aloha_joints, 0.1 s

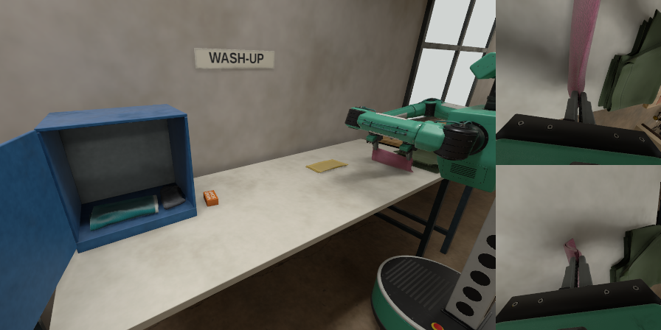R joints 95 26 -104 95 -96 102 69, 595 -171 106, 0 -44 -90, -1 -90 44, 4. L joints 94 6 -102 114 -101 53 110, 384 -172 102, 0 -44 -90, -3 -90 44, 4. Torso joints 587. Base. Camera -249 1349 607, 79 -48 -38, -52 -85 0
[1.644, 0.101, -1.788, 1.983, -1.755, 0.918, 1.921, 0.04, 1.659, 0.450, -1.823, 1.656, -1.676, 1.774, 1.207, 0.04, 0.587, 0.000, 0.000, 0.000]

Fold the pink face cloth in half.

[1.612, 0.156, -1.809, 2.019, -1.800, 0.881, 1.915, 0.02, 1.638, 0.390, -1.839, 1.616, -1.686, 1.787, 1.229, 0.01, 0.587, 0.000, 0.000, 0.000]
